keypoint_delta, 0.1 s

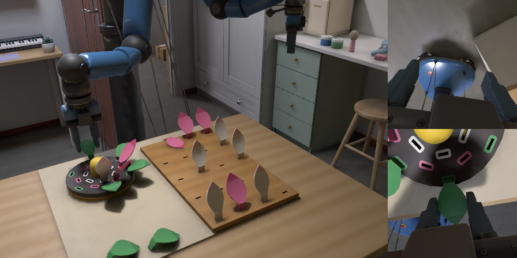R -317 510 929, 0 100 0, -88 0 -48, 41. L 364 390 1456, 0 100 0, -19 0 -98, 94. Base. Camera 581, -1 45 89, 100 3 0

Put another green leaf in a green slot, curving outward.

R500506500496501498504501502 L500500500 B500500500
